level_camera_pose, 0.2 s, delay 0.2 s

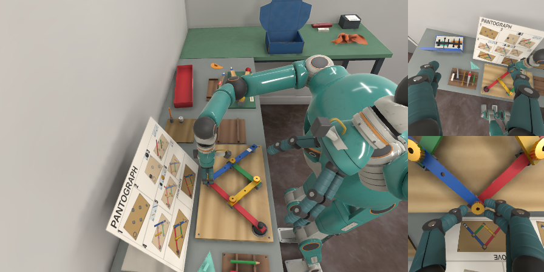R -29 750 592, 0 100 0, -4 0 -100, 29, tips 0 -24 146, 12 22 146, -12 22 147. L 121 375 278, -68 74 1, -5 -6 100, 126, tips 0 75 145, 12 -74 147, -12 -74 147. Base. Camera 809, -4 68 73, 100 6 0
R493687398500600500496500400029t500500500i500500500m500500500 L530594320432574501495494600126t500500500i500500500m500500500 B500500500

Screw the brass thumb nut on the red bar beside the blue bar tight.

R492688398500600501579500438029
